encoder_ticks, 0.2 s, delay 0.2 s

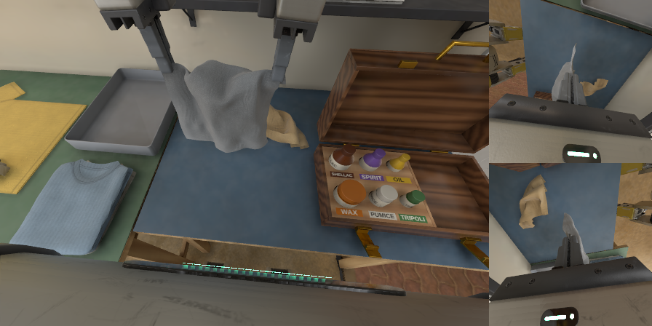R joints 103 21 -82 95 -75 97 167, 410 -25 300, 0 7 -100, -100 1 0, 2. L joints 126 43 -111 105 118 -85 -34, 414 168 302, -1 -7 -100, 100 -1 -1, 2. Torso joints 428. Base. Head 5 58. Camera 109 6 486, 53 5 -85, 9 -100 0
3224,2285,1109,3134,1194,3151,3953,2,3479,2539,785,3240,3393,1078,1661,2,428,0,0,2048,2105,2707

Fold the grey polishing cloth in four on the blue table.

3224,2285,1109,3134,1194,3151,3953,5,3479,2539,785,3240,3393,1078,1661,5,428,0,0,2048,2104,2707
